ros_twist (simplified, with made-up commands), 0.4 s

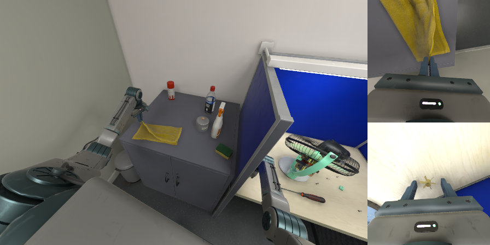R 674 -183 763, 5 12 -99, -92 38 0, 62. L 588 582 1032, 1 9 -100, -98 18 0, 4. Camera 129 37 1635, 65 31 -70, 43 -90 0

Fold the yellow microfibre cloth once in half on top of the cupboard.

right_twist: {linear: {x: 0.000, y: 0.000, z: 0.000}, angular: {x: 0.00, y: 0.00, z: 0.00}}
right_gripper: {position: 0.062}
left_twist: {linear: {x: -0.008, y: 0.003, z: -0.007}, angular: {x: 0.00, y: 0.00, z: 0.02}}
left_gripper: {position: 0.000}
